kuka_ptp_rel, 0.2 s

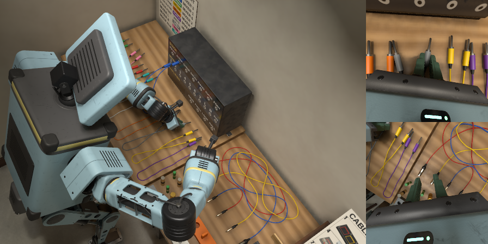R joints -23 119 31 118 101 -43 -1, 474 -306 175, 26 27 -93, 70 -71 -1, 30. L joints 82 12 -86 89 27 -73 69, 551 -23 16, 55 -11 -83, -22 -98 -1, 13. Torso joints 436. Base. Camera -11 -792 1519, 32 43 -84, 84 -53 5

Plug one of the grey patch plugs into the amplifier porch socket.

L: PTP_REL {A1 0.46, A2 0.16, A3 0.42, A4 0.79, A5 0.50, A6 -0.83, A7 -0.16}
L: GRIP(0.0)
